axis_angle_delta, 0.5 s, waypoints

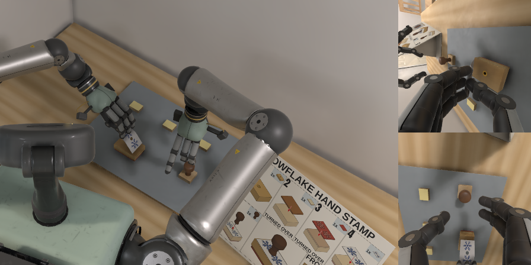R 540 -157 141, -1 0 -100, -100 6 1, 47, tips 0 -34 145, 23 31 147, 0 31 147, -23 103 129. L 561 42 105, -19 -78 -60, 15 58 -80, 0, tips 0 11 143, 23 2 144, 0 -3 147, -23 0 144. Base. Camera -543 -383 1603, 61 12 -78, 32 -94 10

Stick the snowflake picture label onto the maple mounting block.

right position: 0.0 0.0 0.0; rotation: 0.90 -0.43 0.04 0.1; gripper: 4.8; index: 0.0 0.0 0.0; middle: 0.0 0.0 0.0; ring: 0.0 0.0 0.0
left position: 0.0 -0.1 -0.3; rotation: -0.43 0.80 -0.43 0.2; thumb: 0.0 -0.7 -0.3; index: 0.0 0.0 0.0; middle: 0.0 0.8 -0.3; ring: 0.0 -0.1 0.0
base: 0.0 0.0 0.0
